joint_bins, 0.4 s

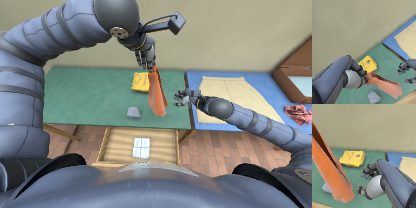R joints 34 57 -57 138 25 -58 97, 426 -86 1070, 7 63 -78, 99 -10 1, 26, tips 15 27 124, 21 68 125, 4 69 125, -13 68 122, -28 71 109. L joints 95 30 -69 124 70 -100 85, 444 38 1264, -1 -9 -100, -100 9 0, 0, tips 15 -40 126, 22 -50 126, 4 -51 126, -13 -47 122, -27 -49 109. Torso joints 829. Base. Head 3 58. Camera 119 3 1526, 53 3 -85, 5 -100 0

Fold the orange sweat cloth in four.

96 117 128 138 76 114 163 59 128 128 128 128 126 128 128 127 128 128 127 128 128 126 128 128 128 128 128 128 128 128 0 128 128 128 128 128 128 128 128 128 128 128 128 128 128 128 128 128 128 128 128 128
